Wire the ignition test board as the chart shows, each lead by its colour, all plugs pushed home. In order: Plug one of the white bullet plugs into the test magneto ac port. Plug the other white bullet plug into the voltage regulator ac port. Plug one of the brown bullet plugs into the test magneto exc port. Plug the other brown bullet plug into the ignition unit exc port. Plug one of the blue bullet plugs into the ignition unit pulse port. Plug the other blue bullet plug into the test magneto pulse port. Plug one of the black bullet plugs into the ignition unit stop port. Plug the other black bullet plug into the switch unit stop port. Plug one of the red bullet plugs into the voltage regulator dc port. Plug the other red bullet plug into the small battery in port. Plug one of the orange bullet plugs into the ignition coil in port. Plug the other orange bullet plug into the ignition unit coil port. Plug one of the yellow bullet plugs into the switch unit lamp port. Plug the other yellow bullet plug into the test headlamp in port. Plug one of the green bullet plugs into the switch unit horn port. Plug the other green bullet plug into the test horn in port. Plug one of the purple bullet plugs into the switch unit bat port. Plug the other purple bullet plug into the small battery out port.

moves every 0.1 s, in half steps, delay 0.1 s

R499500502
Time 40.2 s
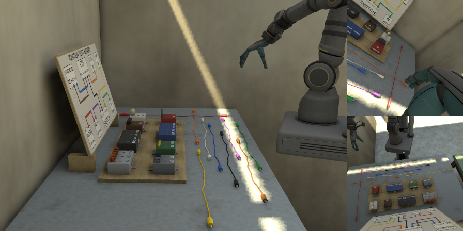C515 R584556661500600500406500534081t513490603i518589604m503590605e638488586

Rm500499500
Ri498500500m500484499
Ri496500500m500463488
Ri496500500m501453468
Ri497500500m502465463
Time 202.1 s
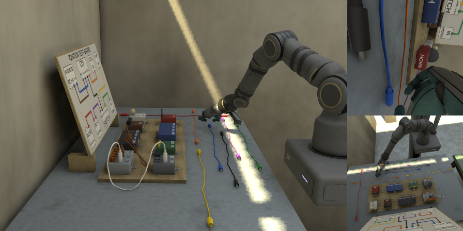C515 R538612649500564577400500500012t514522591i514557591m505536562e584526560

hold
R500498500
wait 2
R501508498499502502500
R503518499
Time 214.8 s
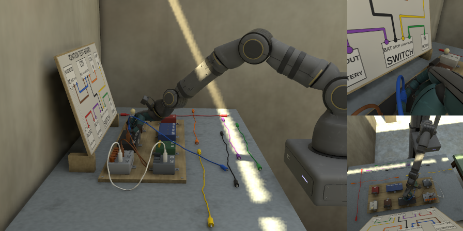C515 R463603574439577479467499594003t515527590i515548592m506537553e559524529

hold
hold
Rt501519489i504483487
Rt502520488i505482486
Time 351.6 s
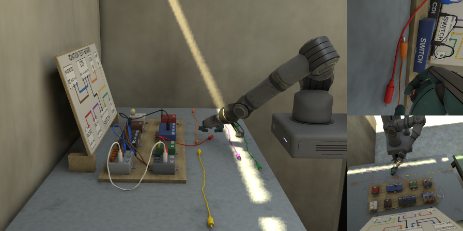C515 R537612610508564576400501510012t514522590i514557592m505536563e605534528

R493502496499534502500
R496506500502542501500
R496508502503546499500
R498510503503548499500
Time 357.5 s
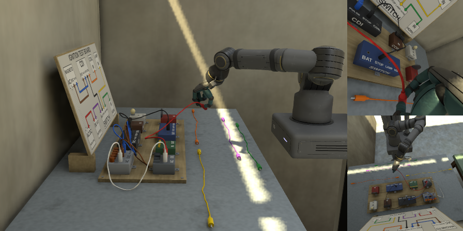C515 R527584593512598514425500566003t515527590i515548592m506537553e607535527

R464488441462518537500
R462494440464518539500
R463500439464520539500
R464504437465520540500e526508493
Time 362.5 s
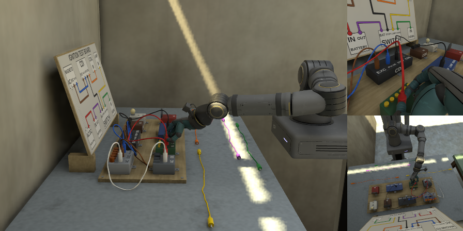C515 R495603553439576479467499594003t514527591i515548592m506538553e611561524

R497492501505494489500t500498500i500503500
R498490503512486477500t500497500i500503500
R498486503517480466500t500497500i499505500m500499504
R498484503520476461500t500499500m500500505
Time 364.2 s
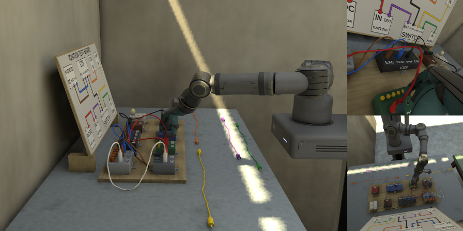C515 R496599554482598487443500582007t514525591i515553592m506537562e599549527

Rt500503500i501494500
Ri501494500
Ri501494500
R501500503t500503500i500495499
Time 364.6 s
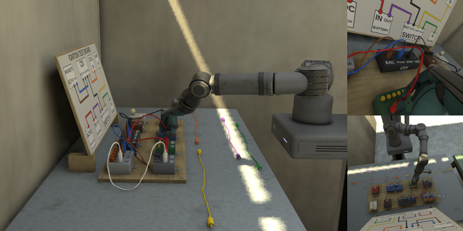C515 R495599553482598487443500582000t515529591i516546592m506537562e598549527

R502502504t500500499i500498499
R502504504t501510495i502490493m500500499
R502506504t502519488i504483486m500500497
R501508503t504524483i506478480
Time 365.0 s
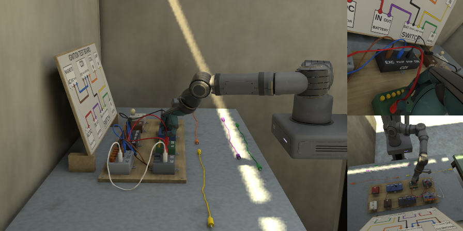C515 R496599554482598487443500582000t515529590i516544592m506537562e599549527

R501510503500500500500m500500497
R499514502m500500497
R499516502
R499518502m500500497
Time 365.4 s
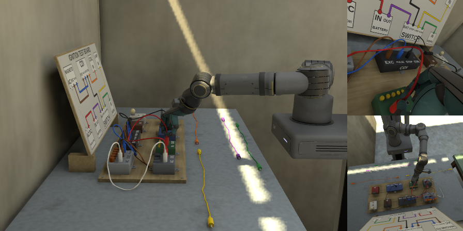C515 R496599554481597487443500582000t515530590i516544592m506537558e599549527

R499520502
R499524502
R499524502m500500498
R499524502
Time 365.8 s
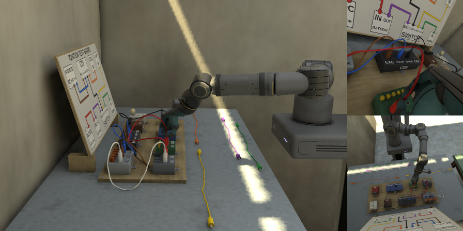C515 R496600554481597487443500582000t515530590i516544592m506537556e599549527

hold
Rm500501498
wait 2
R498512499t503522485i505480483m500500501
R498508499t501511494i502492492m500499504
R497504501t500498500i500507499m499500506
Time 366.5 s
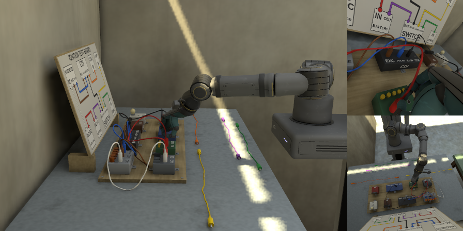C515 R496601554481597487443500582000t515530590i516544592m506538553e599549527

R499498502t499492501i498512500m499499508
R503492507t499490501i498513501
R513482513t499492501i498508501m500499503
R521468523t500497500i500502500m500500501
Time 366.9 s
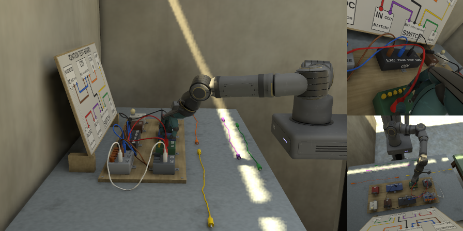C515 R496601554482598487443500582009t514524591i515555591m505536561e599549527

R526452533502500501500e523476493
R524426551510500499500t500501500i500499500e519474496
R523410569521500497500
R520414596530500493500
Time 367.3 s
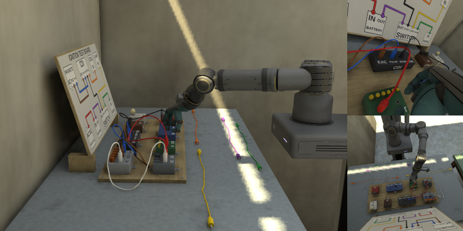C515 R499596557481597488443500582013t514521591i515557591m505536562e601546526

R519430619537500490500
R522454637539500487500e481498507
R521474646540498485500e469506511
R522486652540496482500e465506514
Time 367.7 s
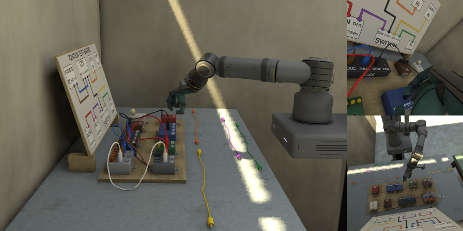C515 R502583574485599505443488581012t514522591i514557592m505536562e601543527

R522494652539494480500e458504518
R522498652537492479500e456498522
R522500652536490478500e450492527
R522502652534488476500e445484534
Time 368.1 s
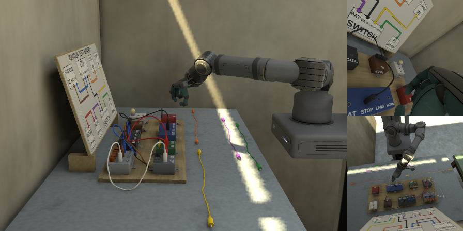C515 R506582597494597524439477576012t514522591i514557592m505536562e595543529

R523502654532486475500e445474538
R523502654529484473500e441462548
R524502653527482472500
R522500652525480471500
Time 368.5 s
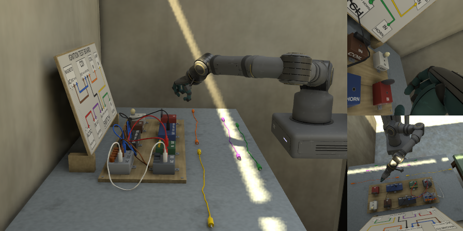C515 R509582621504591540431473567012t514522591i514557592m505536562e587540535

R524500653524480473500
R524500653523478472500
R524502653522476473500
R524502653519472474500
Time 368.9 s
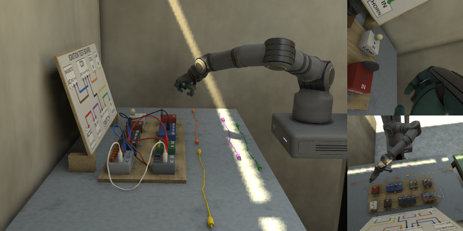C515 R513582644512584553421477556012t514522591i514557592m505536562e577529547

R524502653517470473500
R524498653515468476500
R524498653515466476500
R522500652513466480500
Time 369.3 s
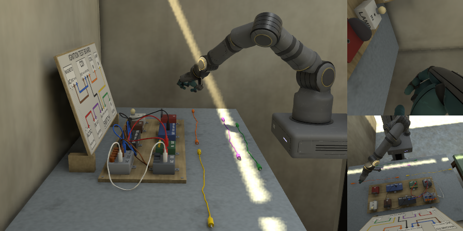C515 R517583667516577562410485542012t514522591i514557592m505536562e573513572

R522506652513464482500
R523522650512462484500
R525542644511462486500
R524572622510460488500
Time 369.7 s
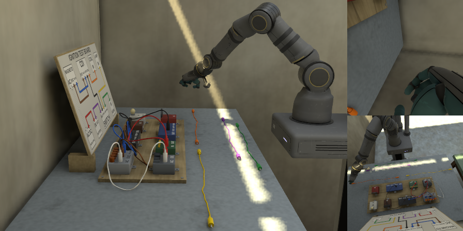C515 R520584690512570570403493524012t514522591i514557592m505536562e579506602

R520600598509462489500
R517620570508466491500
R512624548506472494500
R509606527504480498500
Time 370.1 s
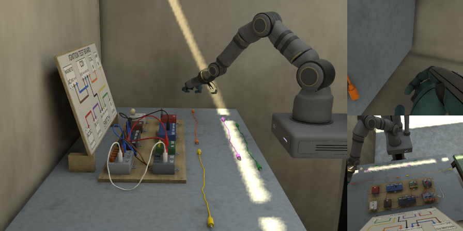C515 R522596707503565576400499504012t514522591i514557592m505536562e586514626

R506578513
hold
R501522498
hold
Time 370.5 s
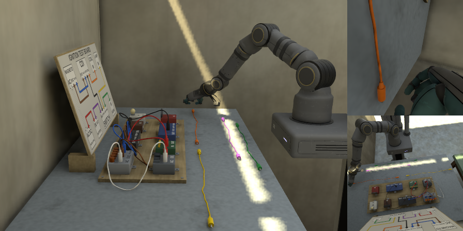C515 R523609711497564577400500496012t514522591i514557592m505536562e588523635

hold
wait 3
R500500500
R500506500
R501516498498502499500
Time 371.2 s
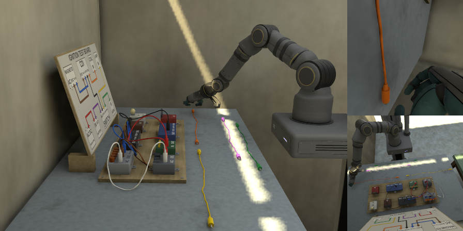C515 R523611711497564577400500495012t514522591i514557592m505536562e588524635

R502524497498504499500
R503530495e491516504
R502530497500504500500e492518505
R501528498
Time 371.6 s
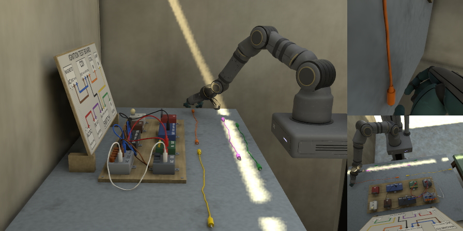C515 R524613711498565576400500497012t514522591i514557592m505536562e586525635

R500522500500502500500
R499518497
hold
hold
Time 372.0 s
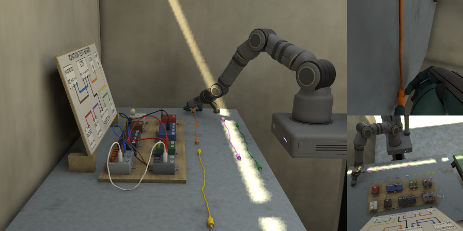C515 R524617710499565576400500498012t514522591i514557592m505536562e586528636

R500502500
hold
hold
Rt500502500i500497500
Rt501504500i501495500
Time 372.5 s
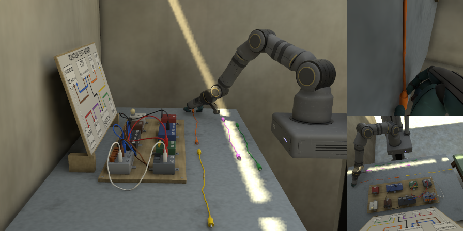C515 R524618710499565576400500498012t514522591i514557592m505536562e585528636

Ri501495500
Rt500503500i500495500
Rt500502500i500495500
Rt500502500i501495500
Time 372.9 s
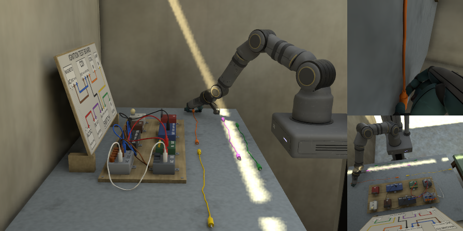C515 R524618710499565576400500498005t515526591i515551592m505536562e585528636

Rt500502500i500499500
Rt500503498i501495497
Rt501509495i502490494m500500498
Rt502513492i503486491m500500497
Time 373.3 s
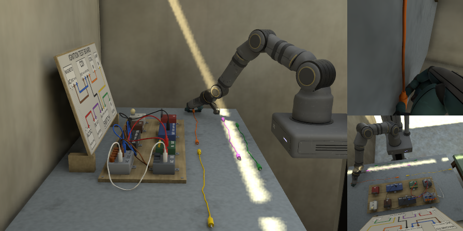C515 R524618710499565576400500498003t515527591i515549592m505536562e585528636

hold
Rt502515492i503485491m500500497
Ri503485491
Rt501515492m500500497
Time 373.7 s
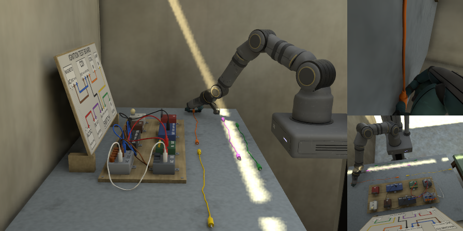C515 R524618710499565576400500498003t515527590i515548592m505536558e585528636

hold
hold
R500498500m500500498
R500496500
R500492500
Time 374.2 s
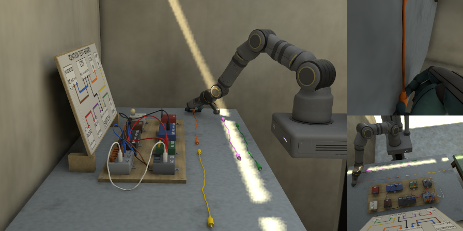C515 R524618710499565576400500498003t515527591i516548592m505536555e585528636

R500488500m500501498
R500484500
R500478500
R500474500
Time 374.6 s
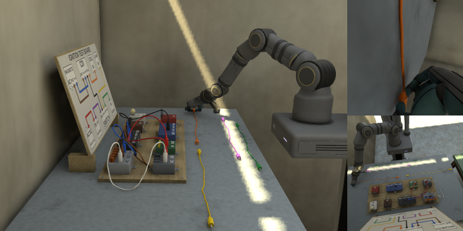C515 R524617710499565576400500498003t515527591i516548592m505537553e586527636

R498474499
R498480499
hold
hold
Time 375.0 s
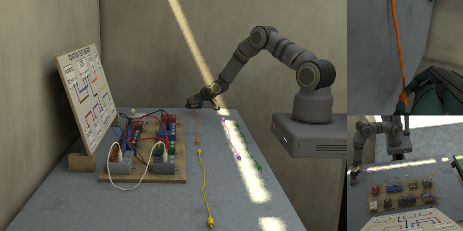C515 R524613710499565576400500498003t515527591i516548592m505537553e587525635

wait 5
R499500497
hold
hold
hold
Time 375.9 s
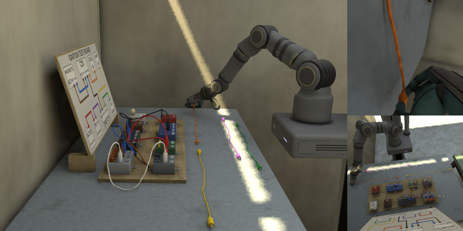C515 R524613710499565576400500498003t515527591i516548592m505537553e587524635

R500498500
hold
R500494500
R497468493496502502500
R492436486490504505500
R486410477479508510500
R482398472466512516500
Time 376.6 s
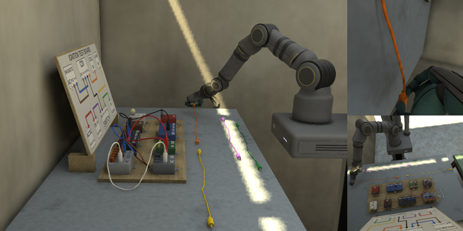C515 R524609709499566575400500499003t515527591i516548592m505537553e587522634

R478400464459516519500
R472404458454520520500
R467414448454522520500
R461424438454524520500
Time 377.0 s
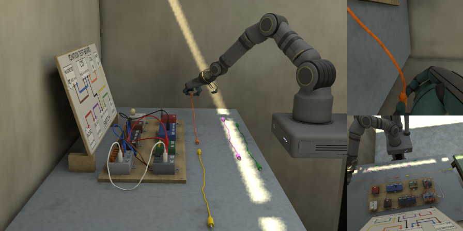C515 R521595704497578562401491507003t515527591i516548592m505537553e595513632

R457438430455526519500
R452450422455528519500
R450464418456532517500
R448474415458534518500
